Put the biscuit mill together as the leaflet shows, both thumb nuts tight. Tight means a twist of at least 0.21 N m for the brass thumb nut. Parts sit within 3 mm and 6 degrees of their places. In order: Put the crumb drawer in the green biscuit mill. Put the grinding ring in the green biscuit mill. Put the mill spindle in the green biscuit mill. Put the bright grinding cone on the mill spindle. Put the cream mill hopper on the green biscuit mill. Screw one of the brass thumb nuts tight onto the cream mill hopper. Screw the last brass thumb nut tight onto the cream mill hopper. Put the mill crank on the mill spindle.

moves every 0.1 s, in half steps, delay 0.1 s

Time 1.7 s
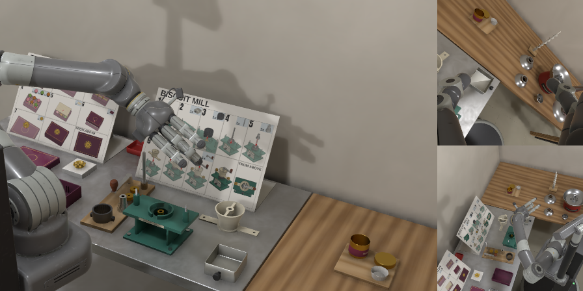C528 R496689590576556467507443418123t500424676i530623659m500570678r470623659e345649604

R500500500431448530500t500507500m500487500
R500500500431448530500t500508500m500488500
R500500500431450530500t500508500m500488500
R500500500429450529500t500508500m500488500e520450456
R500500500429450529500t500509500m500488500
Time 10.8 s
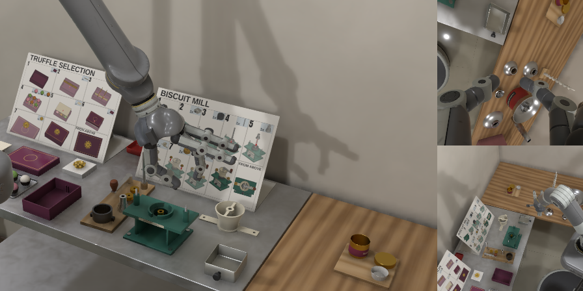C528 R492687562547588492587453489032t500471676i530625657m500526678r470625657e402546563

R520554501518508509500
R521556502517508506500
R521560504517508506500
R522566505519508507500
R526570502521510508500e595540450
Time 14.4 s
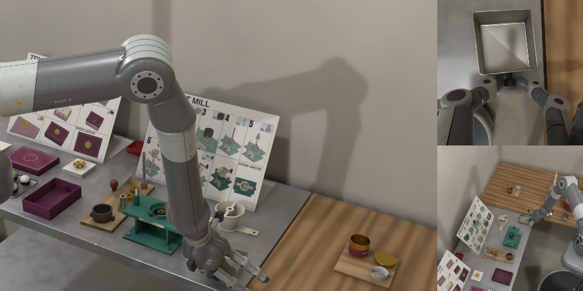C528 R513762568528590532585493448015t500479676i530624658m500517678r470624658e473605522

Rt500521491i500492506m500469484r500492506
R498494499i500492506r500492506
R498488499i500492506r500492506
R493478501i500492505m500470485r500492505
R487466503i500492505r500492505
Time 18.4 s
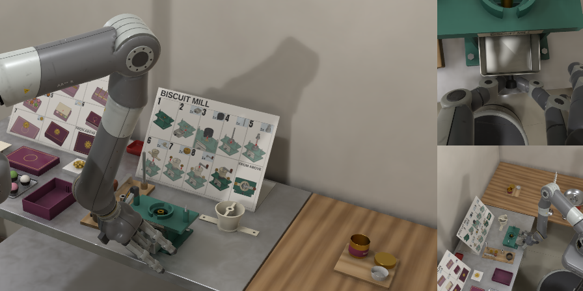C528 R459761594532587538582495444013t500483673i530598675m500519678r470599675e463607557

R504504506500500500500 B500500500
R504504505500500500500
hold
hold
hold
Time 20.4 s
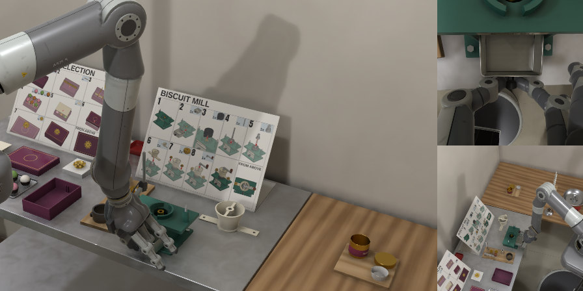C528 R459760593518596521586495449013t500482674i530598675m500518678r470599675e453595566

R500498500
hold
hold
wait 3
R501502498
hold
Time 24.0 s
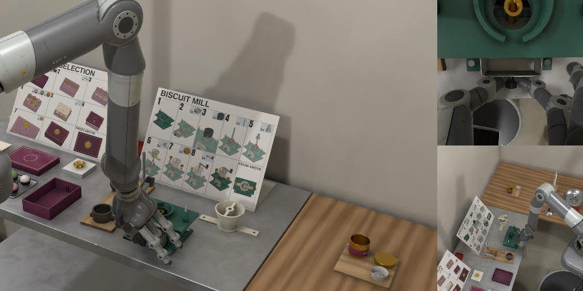C528 R463760599516597521587496451021t500478675i530596676m500523679r470599675e451595568

R499500497505500498500i500516490m500503500r500519487
R498500495512502495500i500514490m500501500r500513491
R499500488518504491500i500512491r500509493
R497500487527504487500r500506495
R496502487532504485500i500506496r500504497
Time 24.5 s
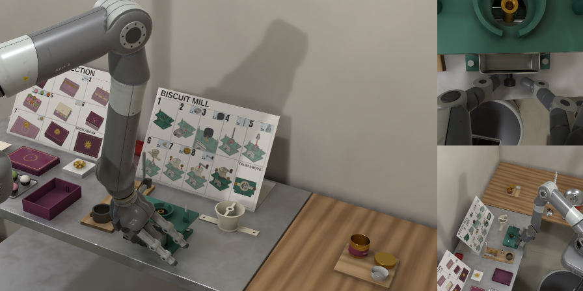C528 R463759597521593530586497449031t500472676i530620661m500526678r470622659e457597562

R496500489534504486500i500503497
R501500503529502488500
R509502522518502491500i500501499
R515504532509500496500r500501499
R516502535
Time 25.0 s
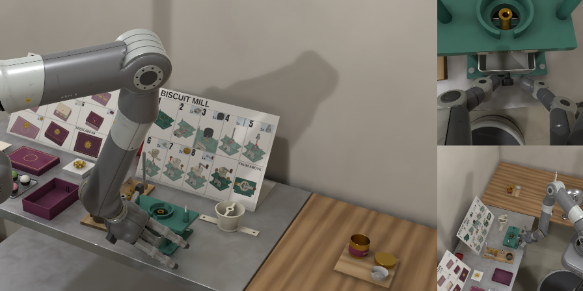C528 R464759600532581549584499446031t500472676i530625657m500526678r470624657e469610544

R513500527502500501500t500499500
R509500518
hold
Rt500498501
Rt500497501
R504498506
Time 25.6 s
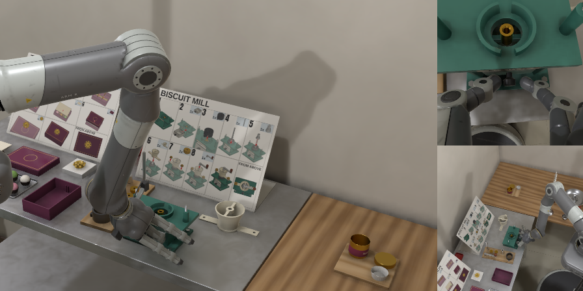C528 R466760604531581550585500447030t500474675i530625657m500526678r470625657e468611546

Rt500496502
R502496505
R501490503t500495502
R498482499
R495474493
R489466490500506500500t500497501
R480456490500510500500t500499500m500501500
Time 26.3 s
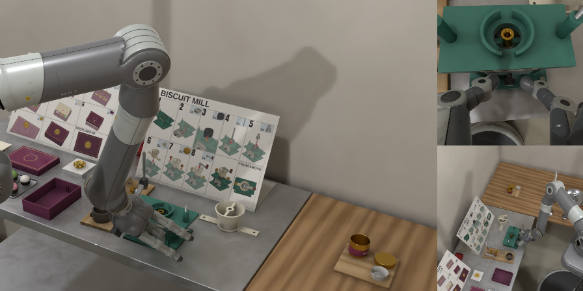C528 R465756603531581550585500447033t500470677i530625657m500526678r470625657e468607545

R471450503499518502500t500493499m500509500e477454527
R460448518499528502500t500485499m500517500
R451452531498536504500t500482499m500519500
R443458541498544504500m500514500
R442466549496550503500
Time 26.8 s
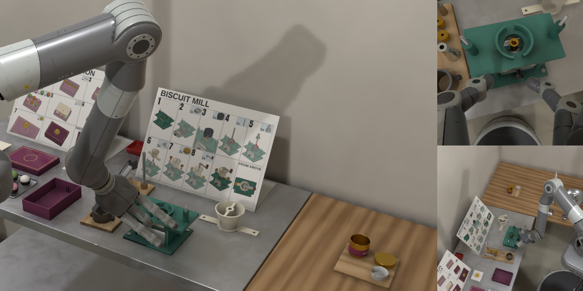C528 R457743605539582542571501430059t500458676i530625657m500540678r470625657e461596553

R437476553495552504500
R435484557497554505500
R433496558497556505500
R430508559495556504500e427526582
R436520555495552504500e437540571
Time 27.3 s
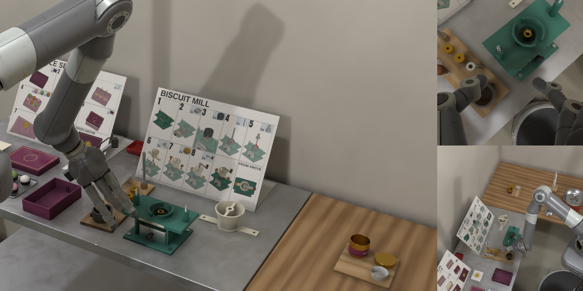C528 R441737619550585517529502404074t500450676i530625657m500547678r470625657e443592576

R445528546498546504500e448544559
R458530535498534504500e462546544
R470528523498524504500
R486520515499514502500
R494512508
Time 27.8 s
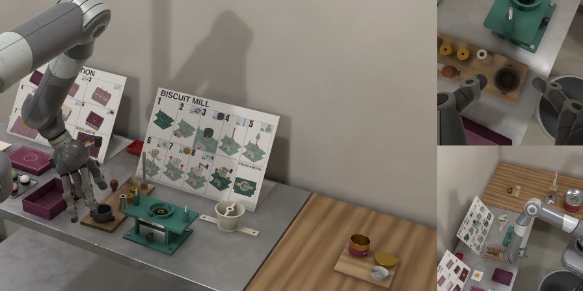C528 R427744630550586495491500400074t500450676i530625657m500547678r470625657e431604590

R499506502
R500502500
hold
hold
R503506499
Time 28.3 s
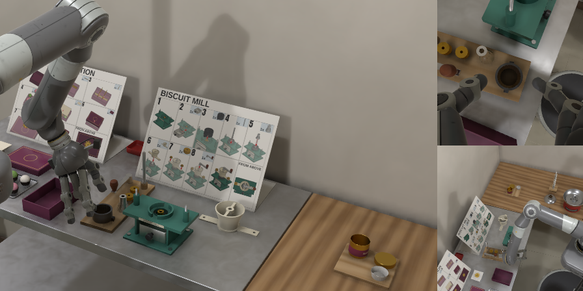C528 R426746630550587494489500401074t500450676i530625657m500547678r470625657e430605591

R504514500
R507526499
R510534498
R510536498
R510532498t500504500m500496500
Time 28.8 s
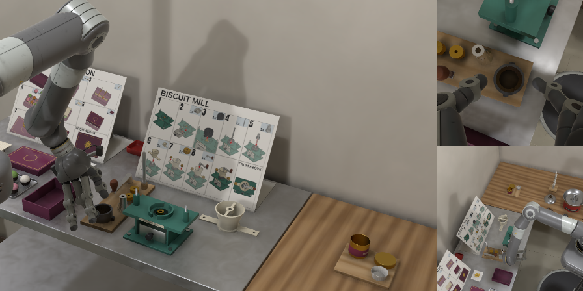C528 R428752630550586494489499401074t500450676i530625657m500547678r470625657e430610592

R505524498t500505500m500495500e504526502
R503514499t500505500m500495500
Rt500505500m500495500
Rt500505500m500495500
R500500500t500505500m500495500
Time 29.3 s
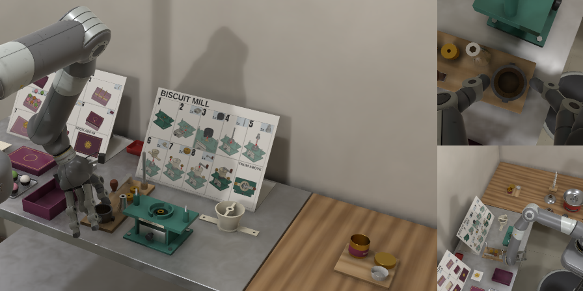C528 R429757630550587494489500401063t500456676i530625657m500542678r470625657e431615593

Rt500505500m500495500
Rt500505500m500495500
Rt500499500m500495500
Rt500502499m500496499
Rt500508498i500495504m500488497r500495504
R500498500t500515497i500493506m500481495r500493506
R500494500t500516497i500493506m500478494r500493506
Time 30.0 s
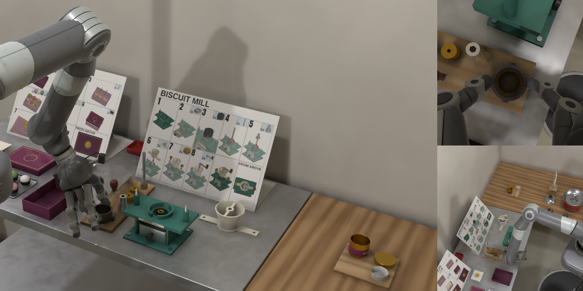C528 R429757630550587494489500401053t500459676i530624657m500536678r470624657e431615593

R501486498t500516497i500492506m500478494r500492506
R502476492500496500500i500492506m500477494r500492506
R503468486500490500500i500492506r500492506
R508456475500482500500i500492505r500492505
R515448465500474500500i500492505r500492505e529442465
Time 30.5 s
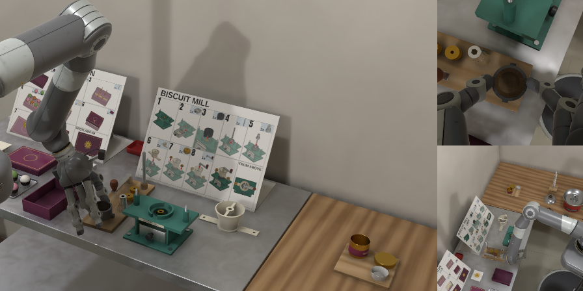C528 R430752629550587496493500400051t500461676i530612667m500535678r470612667e432610591

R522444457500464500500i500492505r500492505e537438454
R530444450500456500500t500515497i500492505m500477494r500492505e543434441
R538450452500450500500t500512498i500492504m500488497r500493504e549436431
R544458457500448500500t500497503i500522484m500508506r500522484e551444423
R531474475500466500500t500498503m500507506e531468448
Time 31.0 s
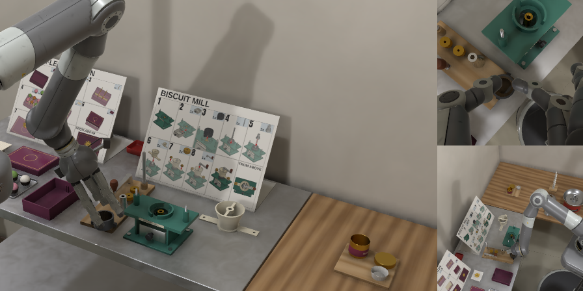C528 R437738618548586515530500404013t500476673i530600674m500512672r470601674e442592577

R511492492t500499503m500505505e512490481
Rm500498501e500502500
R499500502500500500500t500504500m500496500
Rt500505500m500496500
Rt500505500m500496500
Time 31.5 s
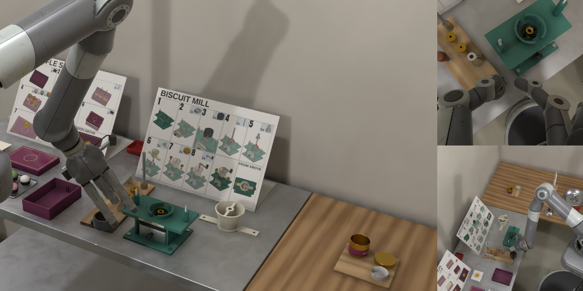C528 R440734615545586522544500410015t500477676i530624657m500516678r470625657e446587570

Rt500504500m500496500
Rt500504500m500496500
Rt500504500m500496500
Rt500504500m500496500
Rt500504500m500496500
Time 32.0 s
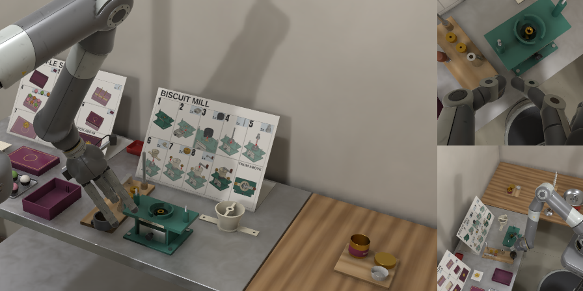C528 R440734614545586522544500410005t500482676i530625657m500511678r470625657e446587570

R497502501500502500500t500494500m500510500
R491504504500508500500t500485500m500520500
R485508508500514500500t500477500m500528500
R477516515499522502500t500475500m500529500
R472524519499530502500t500477500m500523500
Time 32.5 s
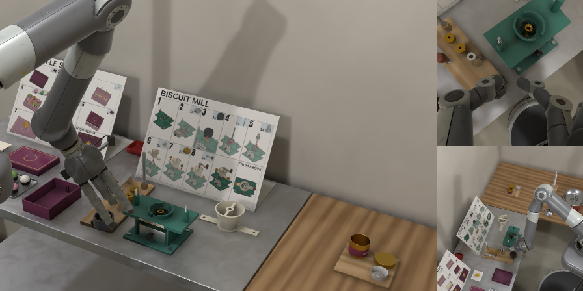C528 R439735615546587520539500408028t500473676i530625657m500525678r470625657e445589573

R468530519499532502500
R468532519499530502500e472540542
R472530515500526500500e475540536
R479526510500520500500e482532527
R487518507499512502500
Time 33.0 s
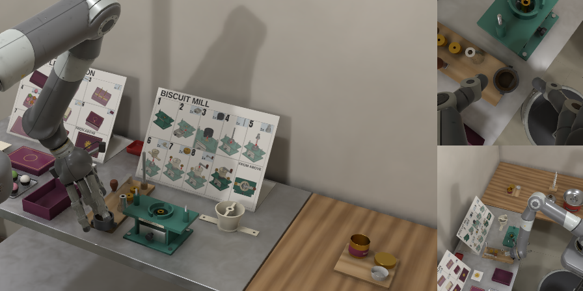C528 R431743620549587506512500401072t500451676i530625657m500547678r470625657e437598584

R495510504
R500504500500500500500
hold
hold
R500500500
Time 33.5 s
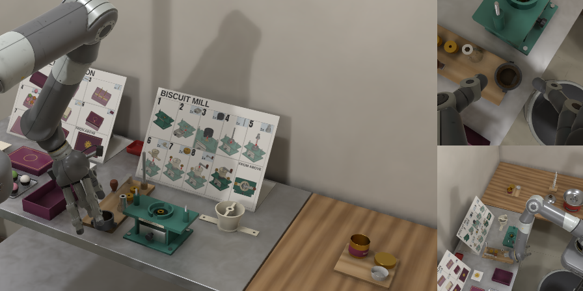C528 R429746621548587503506500400073t500451676i530625657m500547678r470625657e436601586

R502502501
R502510501
R504518500
R509528500
R511534501
R511538501
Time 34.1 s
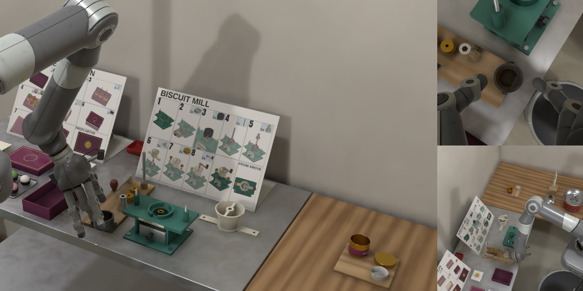C528 R430750621548587503506500400073t500451676i530625657m500547678r470625657e436604587

R509532500t500505500m500495500e505534503
R504520500e507524499
R503510499t500505500m500495500
Rt500505500m500495500
Rt500505500m500495500
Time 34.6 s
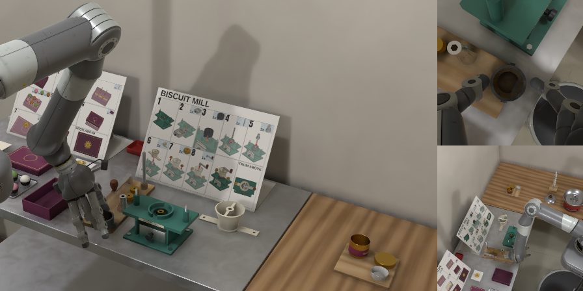C528 R432757621548587503506500400065t500455676i530625657m500543678r470625657e437611588

Rt500505500m500495500
Rt500499500m500495500
Rt500499500m500495500
Rt500498500m500495500
Rt500502500m500498500
Rt500508499i500496503m500490498r500498502
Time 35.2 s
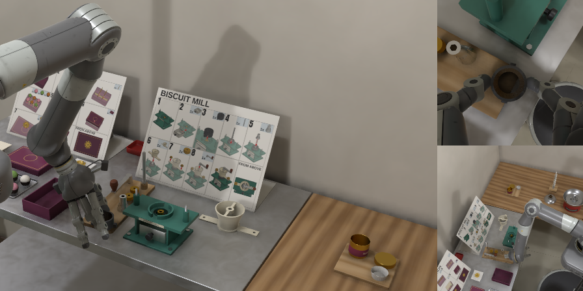C528 R432757621548587503506500400055t500457676i530625657m500536678r470625657e437611587

R500498500t500514497i500493506m500482495r500494505
R500492500t500516496i500493506m500478493r500492507
R500484500i500492506r500492507
R500474500t500516497i500492506m500477493r500492506
R498464499t500515497i500492506r500492506
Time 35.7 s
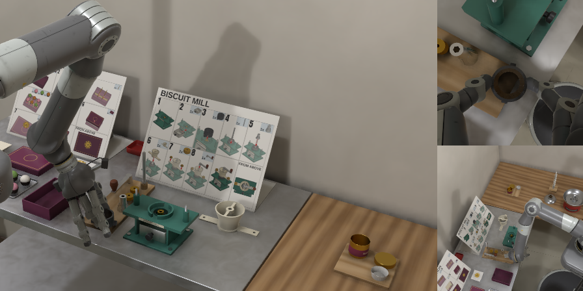C528 R432755621548587503507500400051t500460675i530616664m500534678r470617664e437610587

R500454500i500492505r500492505
R502446501i500492505r500492505e504456484
R505442498500496500500i500492505
R513440497500488500500i500492505r500494504
R524442497498480499500i500493504r500494503
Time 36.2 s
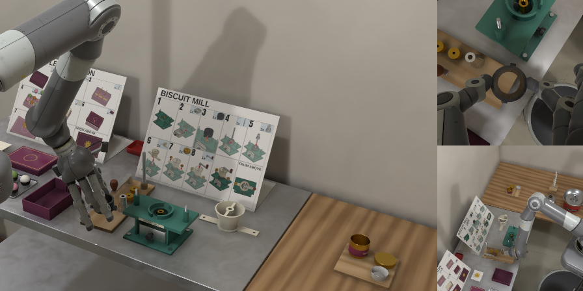C528 R433741621548588505509501400051t500460675i530604672m500534678r470606671e438598583

R536446496498470499500e527448451
R547450495500460500500e540452435
R560456492500452500500r500497501e547456421
R567466492500446500500i500499500r500496502e549462413
R570476491500442500500
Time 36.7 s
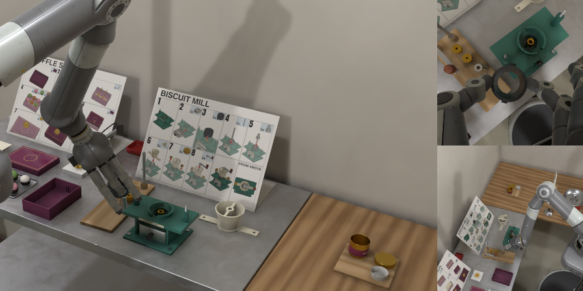C528 R445728620544587521544499410051t500460675i530598675m500534678r470599675e446584568

R572488492500440500500i500498500r500496501
R572500492502440501500i500497501
R572510494502442501500
R566520493501446503500
R556528495501454503500
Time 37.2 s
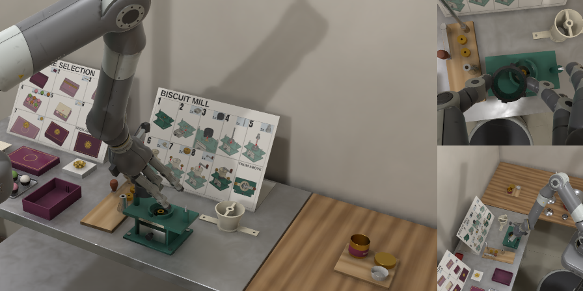C528 R464727619526587541585499447051t500460675i530595676m500534678r470594676e457580546

R547532495500462500500
R534532495500472500500
R522526496500482500500
R512518499
R502512501502498501500
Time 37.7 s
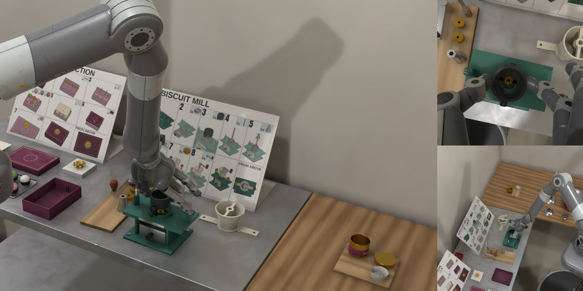C528 R473735618513588546596500473051t500460675i530595676m500534678r470594676e464588538

hold
R501500498
hold
hold
R499502502
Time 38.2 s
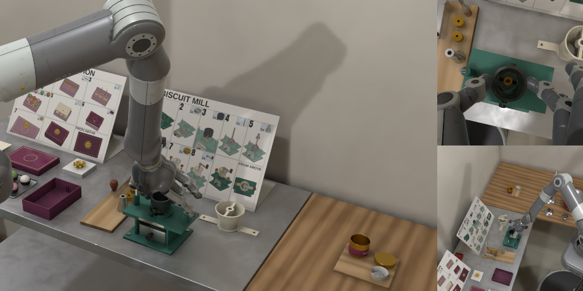C528 R474736618513587547596500473051t500460675i530595676m500534678r470594676e466590537

R498506504498500499500
R498512504
R499516502498502499500
R500518500
R500516500
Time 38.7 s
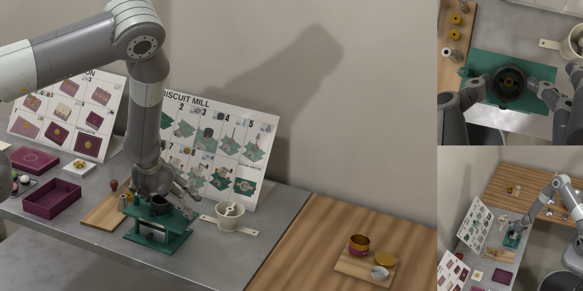C528 R473740619513588546596499473051t500460675i530595676m500534678r470594676e466592539

R500514500
R500510500
hold
hold
Rt500508499m500489498
Rt500499500m500499500
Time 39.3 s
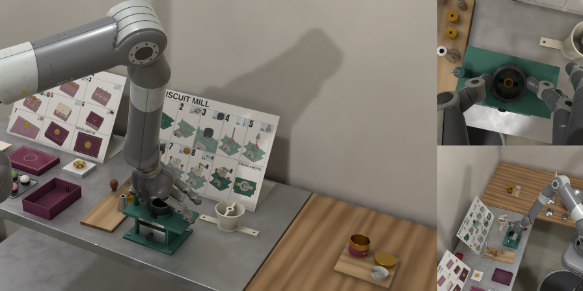C528 R474742619514588546596499473051t500460676i530595676m500534677r470594676e466595540

Rt500499500m500501500
Rt500498500m500503500
R500502500t500497500m500504500
Rt500492500i500509496m500510500r500509496
Rt500490500i500519490m500511500r500519490
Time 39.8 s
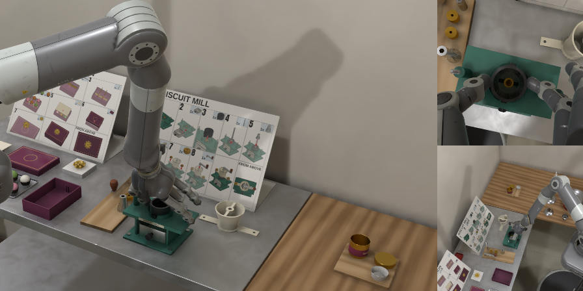C528 R473743619514588546596499473058t500456676i530595676m500538678r470594676e467595540

R498496499t500494500i500523486r500518490
R499492497t500498500i500519487r500516490
R499482497r500513491
R499472497i500507494r500511492
R497464501i500504496r500507494
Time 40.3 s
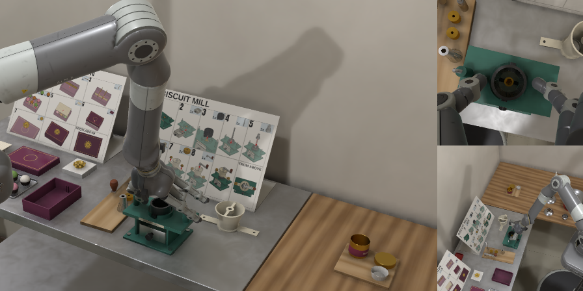C528 R473740618514588546596499472074t500450676i530621660m500547678r470620661e465591539

R494458504
R489458517499500502500i500504496
R484462532499502502500t500501500i500504496m500499500
R475474553497504501500t500509500m500491500
R470486568496504500500t500512500m500488500
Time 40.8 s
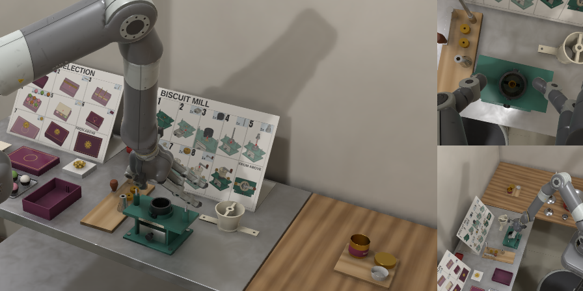C528 R471730622513588546596500472074t500450676i530621661m500547678r470621661e460582543

R465494583495504502500t500512500m500488500
R462502593495506502500t500512500m500488500r500504496
R462508593496506500500t500512500m500489500e425506603
R463512587496506500500t500512500m500489500e424514592
R466514579t500503499i500504496m500496499r500504496e414516591
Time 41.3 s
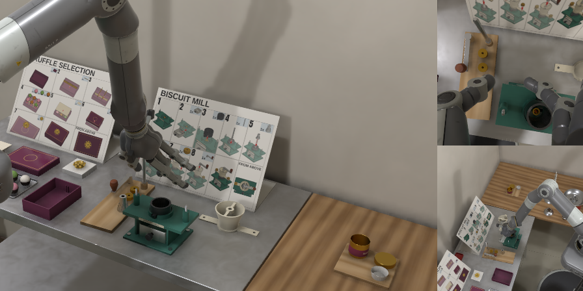C528 R462729644514590541594500467043t500465676i530620661m500531678r470620661e443580569

R469518574497504501500t500502500i500505496m500499500
R472520564497504501500t500502500m500498500
R478520552498504499500t500508498i500502498m500489497r500502498e422530561
R487518534t500504500i500503497m500497500r500505495
R493514519t500505499i500502498m500494499r500504496
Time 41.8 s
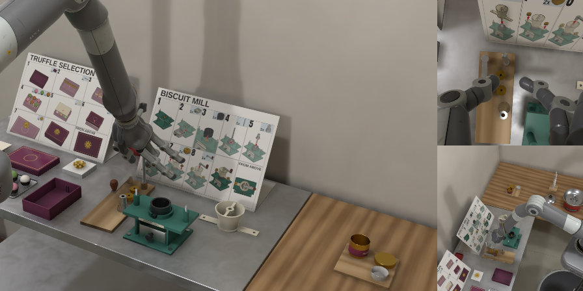C528 R454735663514591538593501463028t500472676i530622660m500524677r470619662e420587591

R499510506t500499501i500505496m500504502r500506494
Rt500499501
hold
R498500499
hold
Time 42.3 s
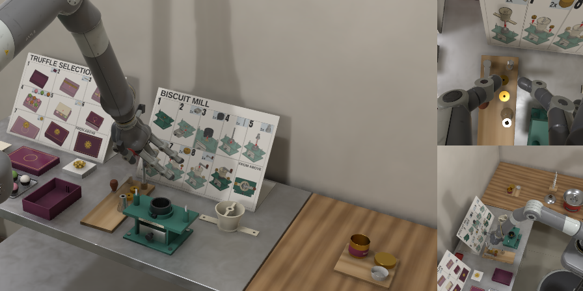C528 R453737666515591538593500463025t500474676i530624658m500523678r470619662e417590593

R502502501r500506495
R502508505500502500500
R503516513500504500500r500503497
R506526519500504500500r500503497
R511530523
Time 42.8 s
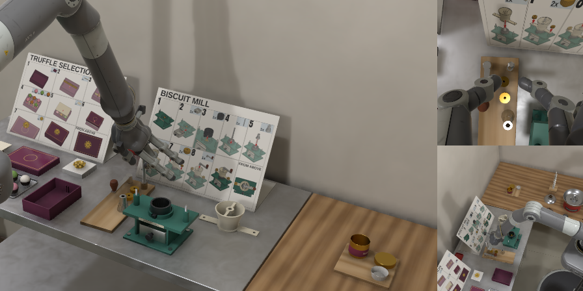C528 R453739667515591538592500462026t500474676i530625657m500523678r470623658e415592595

R511532523500502500500r500502498
R508528520t500505500m500496500
R504518513
R503508508t500505500m500495500
R503504504t500505500m500495500
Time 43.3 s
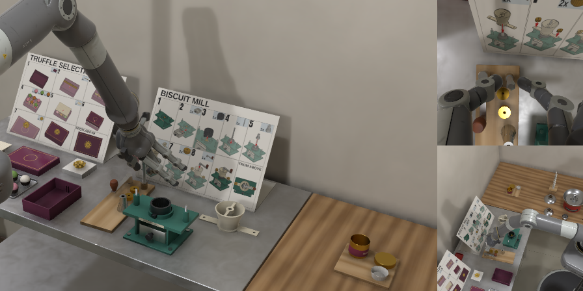C528 R456746672516591537592500460021t500477676i530625657m500521678r470625657e411602600

Rt500505500m500495500
Rt500505500m500495500
Rt500505500m500495500
Rt500505500m500495500
Rt500505500m500495500
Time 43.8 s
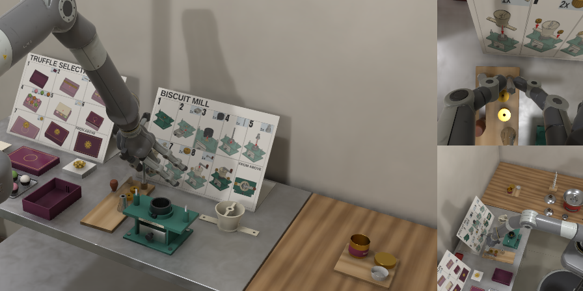C528 R456747673516591538592500460008t500483676i530625657m500514678r470625657e411603600

Rt500504498i500499501m500494497r500498502
Rt500509496i500495504m500485493r500494505
R500498500t500513493i500493506m500478489r500493506
R500492500i500493506m500479490r500492506
R499484497t500514494i500492506m500478490r500492506
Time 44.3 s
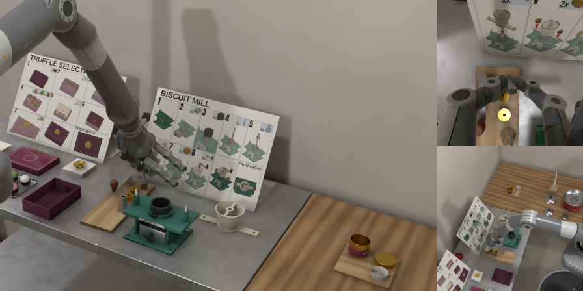C528 R456747673516591538592500460003t500486675i530620661m500512678r470619661e411603600

R500474496i500492506r500492506
R503466490i500492506r500492505
R507458477i500492505r500492505
R513454462i500492505r500492505
R517452448498502499500r500492505
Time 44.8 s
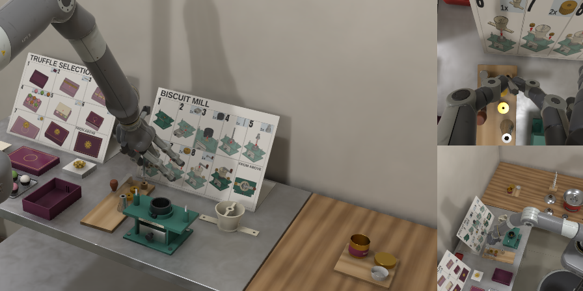C528 R457738669516591538592500460003t500486675i530608670m500512678r470607669e413592596

R523456433i500494503r500492505
R525460421498502499500i500495503r500492504
R530464410
R532466406500502500500i500496502
R530470405500504500500i500498501r500497501
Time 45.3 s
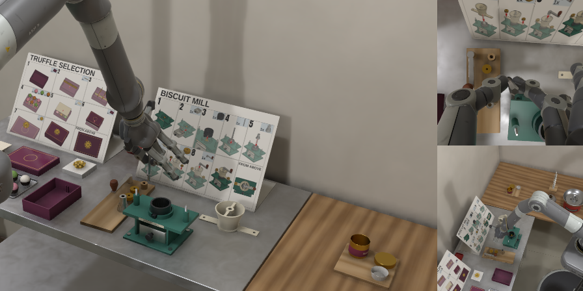C528 R463727651518591537591498459003t500486675i530601674m500512678r470597675e427578582

R527474406
R527478413497502501500i500498500
R526486421
R520496434500502500500
R516502450500502500500i500498501
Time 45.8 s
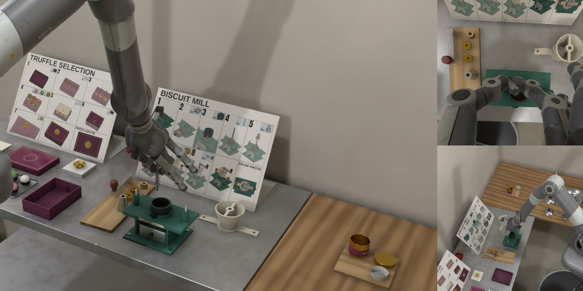C528 R470720627520591536590497457003t500486675i530597675m500512678r470594676e443569559

R511504465
R505506482
R502508492
hold
hold
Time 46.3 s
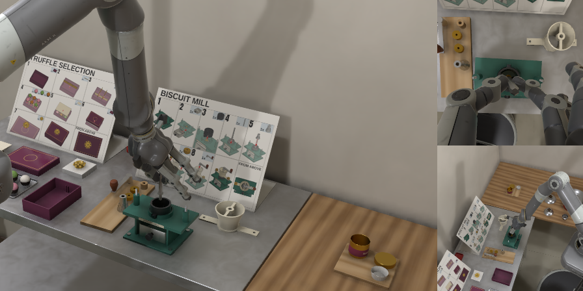C528 R473722619520591536590497456003t500486675i530595676m500512678r470594676e449570550

hold
R499506502
R499514502498502499500
R497522501499504497500
R496528503
